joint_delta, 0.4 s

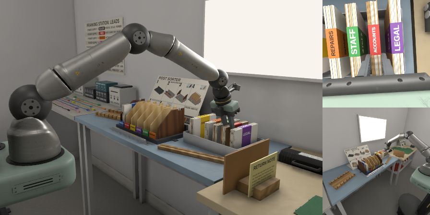R joints 13 54 -2 66 12 39 -24, 765 -158 914, 37 1 -93, 3 -100 0, 23. Torso joints 526. Base. Camera -140 -875 1238, 59 78 -21, 80 -61 0

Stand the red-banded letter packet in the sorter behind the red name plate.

R498467495486495546510477
